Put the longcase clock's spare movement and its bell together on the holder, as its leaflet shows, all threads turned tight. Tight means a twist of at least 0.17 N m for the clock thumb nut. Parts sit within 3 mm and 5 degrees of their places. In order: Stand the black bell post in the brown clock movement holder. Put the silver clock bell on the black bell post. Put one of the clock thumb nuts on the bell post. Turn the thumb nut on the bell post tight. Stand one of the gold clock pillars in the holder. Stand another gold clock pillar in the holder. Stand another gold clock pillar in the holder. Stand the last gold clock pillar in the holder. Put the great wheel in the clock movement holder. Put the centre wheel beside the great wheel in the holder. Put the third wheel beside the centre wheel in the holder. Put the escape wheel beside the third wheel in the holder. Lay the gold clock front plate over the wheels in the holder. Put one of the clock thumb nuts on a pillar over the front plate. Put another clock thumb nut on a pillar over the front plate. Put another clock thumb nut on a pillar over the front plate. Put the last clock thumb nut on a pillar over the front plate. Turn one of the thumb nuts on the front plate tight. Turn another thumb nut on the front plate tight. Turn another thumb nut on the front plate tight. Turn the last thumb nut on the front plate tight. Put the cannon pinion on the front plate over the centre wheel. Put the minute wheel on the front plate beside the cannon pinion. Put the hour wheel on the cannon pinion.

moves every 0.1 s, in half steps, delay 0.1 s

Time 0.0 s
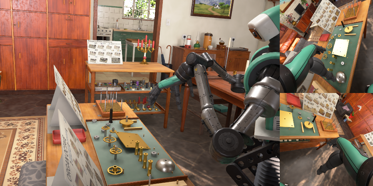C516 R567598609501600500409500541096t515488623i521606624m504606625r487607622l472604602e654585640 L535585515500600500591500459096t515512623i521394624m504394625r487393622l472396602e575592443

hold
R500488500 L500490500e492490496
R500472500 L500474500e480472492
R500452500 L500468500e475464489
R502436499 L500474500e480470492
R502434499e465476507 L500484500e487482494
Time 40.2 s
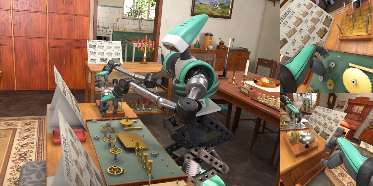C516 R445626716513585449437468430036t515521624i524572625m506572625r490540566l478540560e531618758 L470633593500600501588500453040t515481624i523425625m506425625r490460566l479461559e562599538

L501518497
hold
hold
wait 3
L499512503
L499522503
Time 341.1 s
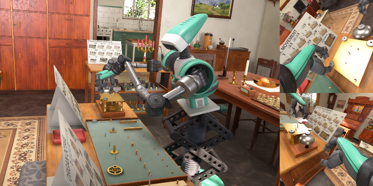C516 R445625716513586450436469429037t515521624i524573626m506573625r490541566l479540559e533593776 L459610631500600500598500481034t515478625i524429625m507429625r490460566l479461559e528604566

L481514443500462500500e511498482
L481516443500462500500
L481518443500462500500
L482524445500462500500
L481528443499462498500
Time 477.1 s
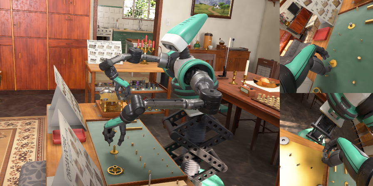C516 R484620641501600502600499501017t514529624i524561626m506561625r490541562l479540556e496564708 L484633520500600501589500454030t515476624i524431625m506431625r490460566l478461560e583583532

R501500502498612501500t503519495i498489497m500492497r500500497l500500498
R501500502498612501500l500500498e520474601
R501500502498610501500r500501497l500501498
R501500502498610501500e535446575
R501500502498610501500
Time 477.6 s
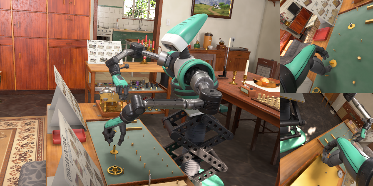C516 R484620641501600502555501417017t514530625i524561626m506562625r490541558l479540553e499558734 L484633520500600501589500454030t515476624i524431625m506431625r490460566l478461560e583583532

R503500501498600501500t504518494i498489496r500501499l500501499e546402519
R503500501501590502500
R503500501501576502500
R503500501501556502500
R503500501501540502500t505519494r499501499e556410427
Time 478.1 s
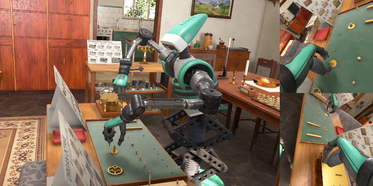C516 R484620641502600501473501404017t514529624i524560626m506561625r490542557l478541551e511533735 L484633520500600501589500454030t515476624i524431625m506431625r490460566l478461560e583584532

R503500501501532502500
R503500501501530502500
R503500501503530501500e560444415
R503500503503532501500e552460428
R503500503502536499500e539474447
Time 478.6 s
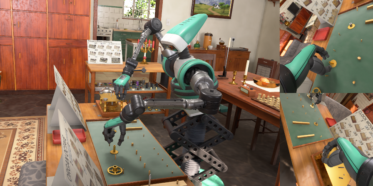C516 R484620641502600500444501417017t514529624i524561626m506561625r490543556l478542551e526515716 L484633520501600501589500454030t515476624i524431625m506431625r490460566l478461560e583584532

R503500503502542499500e518490473
R503500501503548501500e496504499
R503500501501550502500e480512511
R503500501501556502500e473518507
R504500499503576501500e459530497
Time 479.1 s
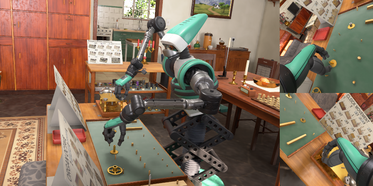C516 R484620641502600500417501444017t515530624i524561626m506562625r490543556l478542551e528513711 L484633520501600501589500454030t515476624i524431625m506431625r490460566l478461560e583584532

R504500499503598501500e443548485
R504500499502608499500e430564473
R504500499502610499500e425580464
R504500499502610499500e433586455
R504500501502612499500
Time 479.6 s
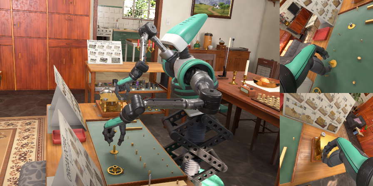C516 R484620641501600500406501534017t515530624i524561626m506562625r490543556l478542551e511530705 L484633520500600501589500454030t515476624i524431625m506431625r490460566l478461560e583584532

R504500499502612499500e463574445
R503500497502610499500e453600461
R504500499502610499500e452620476
R504502501504604499500t503517495i498487496m499491496e484562463
R504502501504584499500e535464440
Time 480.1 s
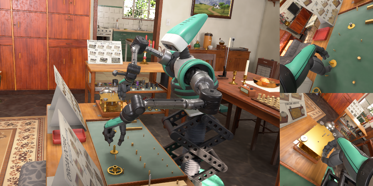C516 R484620641501600500468500595017t516530624i524562626m506562626r490543556l478542551e502549696 L484633520501600501589500454030t515476624i524431625m506431625r490460566l478461560e583584532

R504500499502564499500e562420433
R500496500498540501500e550442452
Rt505514496i497490496m500496498l500500499
hold
Rt506515496i497489496m500495498
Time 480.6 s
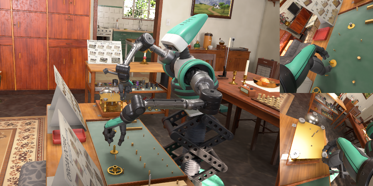C516 R484620641501600501516499599016t513530624i525561626m506560625r490543556l478542551e511540685 L484633520500600501589500454030t515476624i524431625m506431625r490460566l478461560e583584532

Rt506514496i497490497
Rt502506499i499496499m500498499
Rt500499500i501500500m500501500
Rt500499500i500501500
R500500500500498500500t500498500i500502500m500502500
R500500500500480500500t501498500i499502500m500502500e492504509
R501498502500458500500t501496500i500505500m500505500r500500501l500500501e485506524
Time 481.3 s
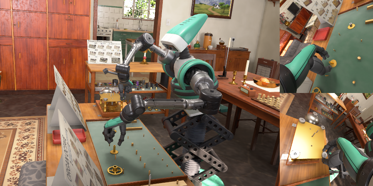C516 R484620641501600501516499599020t513527624i525563626m506562625r490543556l478542550e511540685 L484633520500600501589500454030t515476624i524431625m506431625r490460566l478461560e583584532

R501498502500428500500i499506499m500506500r500499502l500499503e472516543
R503500501500406500500t501498500r500498506l501497504e464526562
R500500500500394500500t501500500r500499504l501499504e473512566
R500500500500392500500r501497504l501500502e484498566
R501496497498390501500m501500500r501498504l501500502
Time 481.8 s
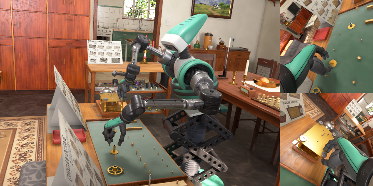C516 R484620641501600501443500582030t514524624i524570625m506569625r490541561l478540555e504543700 L484633520501600501589500454030t515476624i524431625m506431625r490460566l478461560e583584532

R502498499498390501500i500499500l500500502
R501500502500390500500r500500502
R499500503500392500500l500500502e503496598
R500500500499392498500r499501502l501499503
R500500500497390499500e511514604
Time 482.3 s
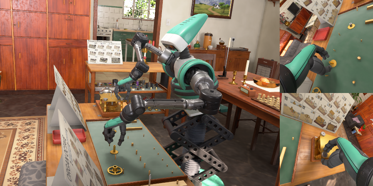C516 R484620641501600501400501498030t514524624i524569625m507569625r490539565l478539558e503542723 L484633520500600501589500454030t515476624i524431625m506431625r490460566l478461560e583584532

R501502502497392499500r500501501
R501500502497394499500
R499500503497404499500e511530566
R496498501497414499500
R498500501497422499500
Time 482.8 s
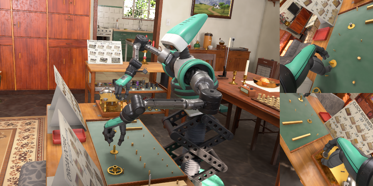C516 R485620641501600502436502423030t514524624i524569625m507569625r490540566l479539560e506547741 L484633520500600501589500454030t515476624i524431625m506431625r490460566l478461560e583584532

R498500501497430499500
R498500501497438497500
R498500501499460496500
R500500500499484498500
hold
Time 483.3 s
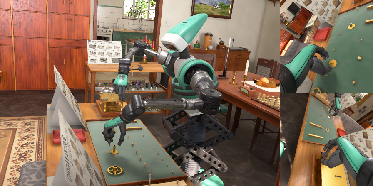C516 R484620641501600501489501401030t514524624i524569625m507569625r490540566l479539560e504557745 L484633520501600501589500454030t515476624i524431625m506431625r490460566l478461560e583584532

hold
hold
hold
R498502501
R498502501
hold
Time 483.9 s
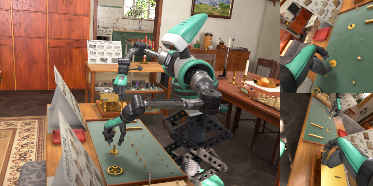C516 R484621641501600501489501401030t514524624i524569625m507569625r490540566l479539560e504557745 L484633520500600501589500454030t515476624i524431625m506431625r490460566l478461560e583584532

hold
R500500500t501503500i500499500m500498500
R500502500t501506500i500496500m500496500
Rm500496500
Rt500505500i499496500m500496500
Rt500499500i499496500m500496500
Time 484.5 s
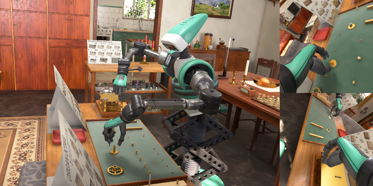C516 R484621641501600501489501401021t515529625i524565625m507565625r490540566l479539560e504557745 L484633520500600501589500454030t515476624i524431625m506431625r490460566l478461560e583584532

Ri500496500m499500500
Rt500503499i500501500m500499500
Rt500509498i500498499m500497499r500500499l500501499
Rt501516496i499494498m500493498r500500497l500500498
Rt501518495i499492498m499492497l501500497
R500500500500508500500t502521493i498491497m499490495r500500497l501500497
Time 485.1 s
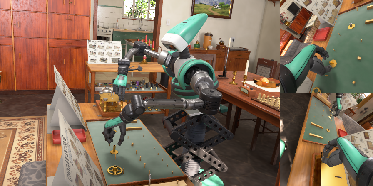C516 R484621641501600501489501401018t515530624i524563625m506563625r490540564l479539558e504557745 L484633520500600501589500454030t515476624i524431625m506431625r490460566l478461560e583584532

R500500500500524500500t502524491i498489496m499488495r500500497e507470496
R500498500500538500500t502526490i498488496m500488495r500500497l500500497
R502498499501542502500r500500497
R501500497501542502500t504525490r500500497l500500498
R501498497500542500500t506525490r500501497l500501498
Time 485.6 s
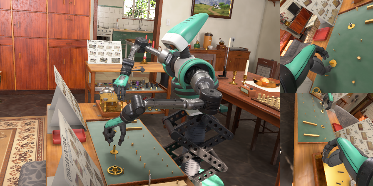C516 R484621641501600501464501407016t512531624i524561625m506563625r491540560l479539554e506551744 L484633520500600501589500454030t515476624i524431625m506431625r490460566l478461560e583584532

R499498498500542500500t508527489m499486494
R499498498500542500500t510531487i498488496m499485493l500501498
R501498497500542500500t511534485i498487495m499483492r499501499e501478477
R501500497502542499500t511535483i497486494m499482491l500501499
R501500497502542499500r499501499
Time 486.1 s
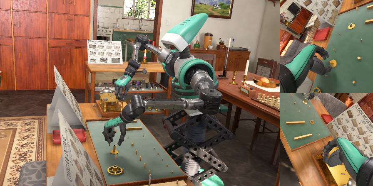C516 R484621641501600500430501429015t510532624i524560624m506563625r490541557l478541551e506544739 L484633521501600501589500454030t515476624i524431625m506431625r490460566l478461560e583584532

R501498496500542500500t513535484r500501499l500501499
R501498496500544500500
R501498496502544499500t515536483r500501499
R501500496502534499500
R501498496500518500500
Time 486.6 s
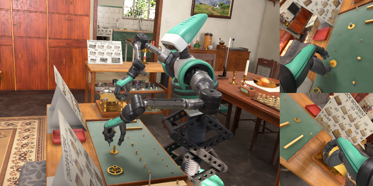C516 R484621640501600501410501457015t508532623i523559624m506563625r490543556l478542550e505542731 L484633520500600501589500454030t515476624i524431625m506431625r490460566l478461560e583584532

R501498497t517536482
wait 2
Rt510519494i499494498m499490496
Rt500499500i500499500m500499500
Ri500501500m500501500
R501500497502496499500t501499500i500502500m500501500
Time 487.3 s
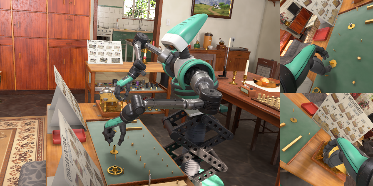C516 R484621640501600500409501460017t507530624i524560624m506564625r490543556l478542550e504542730 L484633520500600501589500454030t515476624i524431625m506431625r490460566l478461560e583584532

R502500499502478499500t502499500i500503500m500502500e504498513
R501498502499458498500t502499500i500503500m500503500
R499498503499436498500t504494500i500506501m500506500r500500503l500499503
R499500504500418500500t506495500m500503500r500499503e508524556
R499500504498414501500t505497501i500504501r500498507l501498506
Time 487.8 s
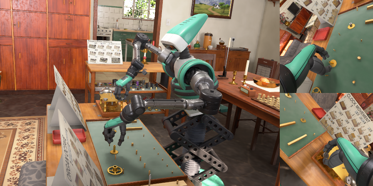C516 R484621640502600502428502430028t510525624i524565625m506570625r490542557l478541552e506545739 L484633520500600501589500454030t515476624i524431625m506431625r490460566l478461560e583584532

R499498503497418499500t503500501i500502501m500499500r500499504l501499503
R498498501497428499500i500502500
R498498501497438499500t501501500i500501500r500500502l500500502
R499500503497458499500e492534509
Rr500500502
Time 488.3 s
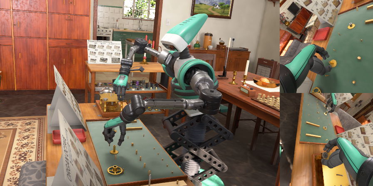C516 R484621641501600501481501402030t514524625i524569625m506569625r490541562l478540556e504554744 L484633520500600501589500454030t515476624i524431625m506431625r490460566l478461560e583584532

R500498500500496500500r500500502l500500502
R502498499
Rt500501500m500499500r500499502
R501500502t500505500i500495500m500495500
R499502504m500495500
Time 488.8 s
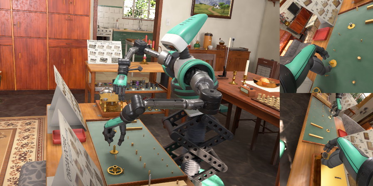C516 R484621641501600500489501401030t515524624i524569625m506569625r490540566l478539559e504555744 L484633520500600501589500454030t515476624i524431625m506431625r490460566l478461560e583584532

Rt500505500i500495500m500495500
Rt500499500i500495500m500495500
Ri500495500m500499500
Rt500504499i500499499m500498499
Rt501510498i499497499m500496498r500501498l501500499
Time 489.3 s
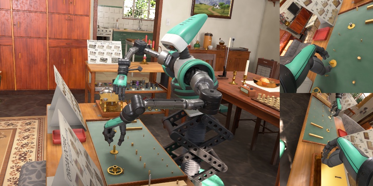C516 R484621641501600500489501401020t515527624i524562626m506563626r490540566l478540559e504556744 L484633520500600501589500454030t515476624i524431625m506431625r490460566l478461560e583584532

Rt502519495i498493497m500492496r500500497l501500498
Rt502526491i498487496m500488495r500500497l501500497
R500498500500510500500t502526490i498486495m499487494r500500497
R500498500500526500500t502527490i498485495m499486494r500500497l501500498
R502498499500536500500t503529488i497485494m499485493r500500497l500500498
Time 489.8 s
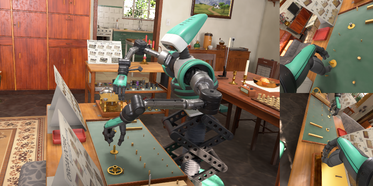C516 R484621641502600501481501402016t515531624i524562625m506562625r490540562l479540556e505554745 L484633520500600501589500454030t515476624i524431625m506431625r490460566l478461560e583584532

R502498499500540500500i497485494r500500497l500500498
R502498499501542502500t505530487r500500497l500500498
R502498499501542502500t507531487m500484493r500501497l500501498e508462479
R501498497500542500500t509534485i497484494m500482492l500501498
R501498497500542500500t511535484m499481491l500501498
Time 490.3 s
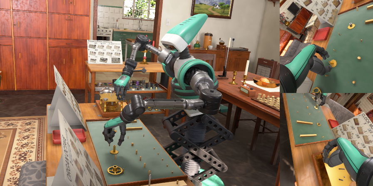C516 R485621641501600500447501415015t509531623i524559624m507563625r490541558l479541553e507545741 L484633520500600501589500454030t515476624i524431625m506431625r490460566l478461560e583584532

R501498497502544499500t513535484r499501499
R499498498502544499500t515535484m499480490l500501499
R499498498500542500500e499482471
R501498497500542500500t518535484r500502499
R501498497500544500500t520535483m497479489
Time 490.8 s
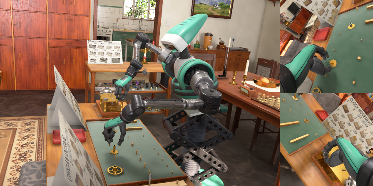C516 R484621640501600500422501437013t504532623i524557624m508563625r490542557l478542551e506542736 L484633520501600501589500454030t515476624i524431625m506431625r490460566l478461560e583584532

R501498497502544499500t522535483
R501498497502532499500t525535483i497489495
R499498498500516500500i497488495m503481491
hold
Rt497527487i498488495m503479491
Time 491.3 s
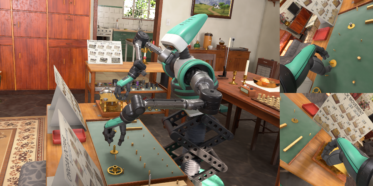C516 R484621639501600500409501459000t526550617i523555623m504561625r490543556l478542551e505540729 L484633520500600501589500454030t515476624i524431625m506431625r490460566l478461560e583584532

Rt496515493
Rt495510496i498489496m499487494r500500501l500500501
Rt493494503i499499499m500497498r500500503l501499504
Rt490478506i500509500m500507500r500499506l501498506
Rt489473507i501511501m501510501r500498505l501498506
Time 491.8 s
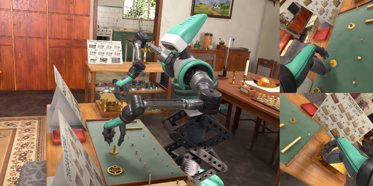C516 R483621639501600500408501460000t527551618i524559625m506560625r490543558l478541553e505540729 L484633520501600501589500454030t515476624i524431625m506431625r490460566l478461560e583584532

R508502506502486499500t489472507i500509501m500510501r500499503
R505506509502466499500t487472506m500505501r500500502l500499502e505504528
R500502506499442498500t493489501m500501500r500500502l500500502
R499498503499422498500t498500500r500500502
R499500503499416498500t501504500
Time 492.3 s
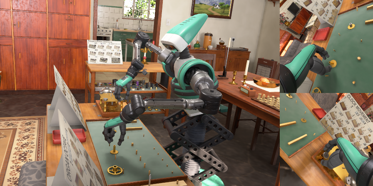C516 R485621640501600501424502435035t513519625i524569625m506570626r490541564l479539559e506541734 L484633521500600501589500454030t515476624i524431625m506431625r490460566l478461560e583584532

R499498503498418501500t502504500r500499501
R498498501498424501500r500499501
R498498501497434499500e490544516
R499498503497448499500
R499498503497470499500
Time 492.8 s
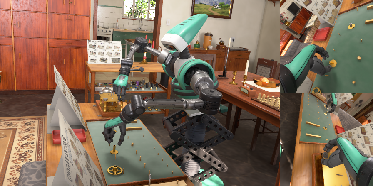C516 R484621641501600501484501401030t515524625i523569625m506569625r490541566l479539560e505553744 L484633520501600501589500454030t515476624i524431625m506431625r490460566l478461560e583584532

hold
hold
Rt500502500i500499500m500499500
Rt500506500i500495500m500495500
R499502503t500506500i500495500m500495500
Rt500506500i500495500m500495500
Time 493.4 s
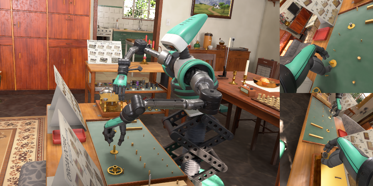C516 R484621641502600500489500401024t515527625i524566626m506566626r490541566l479539560e504555744 L484633520500600501589500454030t515476624i524431625m506431625r490460566l478461560e583584532

R501500502t500500499i500495500m500495500
Ri500494500m500494500
Rt500507498i500498499m500498499
Rt501515497i499496498m500496497r500500498l500500498
Rt502527492i498491496m499491495r500500497
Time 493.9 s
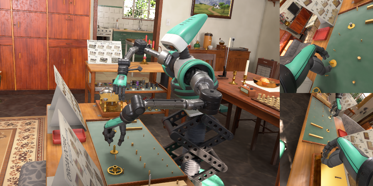C516 R484621641502600500489500401020t515527624i524562626m506562626r490541566l479539560e504555744 L484633520500600501589500454030t515476624i524431625m506431625r490460566l478461560e583584532

R500498500500502500500t504537485i497484494m499484492r500500497l501500497
R500498500500516500500t503529489i498486495m499486494r500500497
R499500498501532502500t502527489r500500497l501501498
R501500497501540502500t502526490i498487496r500500497l501501498
R501498497500542500500t503528489i497487495r500500497l500500498e511454484
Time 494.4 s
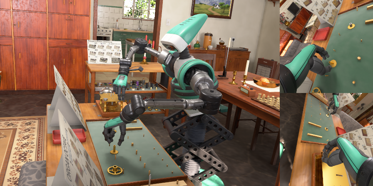C516 R484621641501600501478501402016t515531624i524562625m506563625r490540561l479540556e505552744 L484633520500600501589500454030t515476624i524431625m506431625r490460566l478461560e583584532

R501498497500542500500t506531486i497486494m500485492l500500498
R501500497500542500500t508532486m500484492r500501497l500500498
R501500497500542500500t510535483i497485494m500482491l500501498
R499498498500542500500t511536483l500501498
R499498498502542499500t513536483m498481491r499501499
